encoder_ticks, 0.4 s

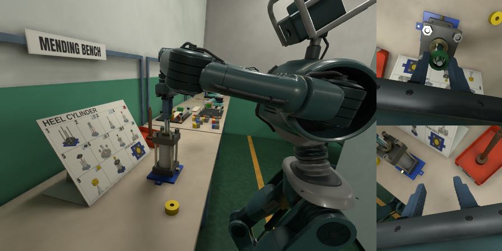R joints 105 74 -88 117 -78 63 -2, 468 -241 309, 45 45 -77, 71 -71 0, 49. L joints 99 15 -87 81 -82 98 -114, 488 29 257, 0 1 -100, 1 100 1, 33. Torso joints 401. Base. Camera 255 674 430, 22 -93 -30, -97 -24 5
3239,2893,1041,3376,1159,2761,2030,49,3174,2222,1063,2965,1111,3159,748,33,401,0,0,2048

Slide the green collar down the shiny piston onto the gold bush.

3238,2893,1041,3375,1159,2761,2029,49,3131,2229,1039,2985,1077,3117,755,0,401,0,0,2048
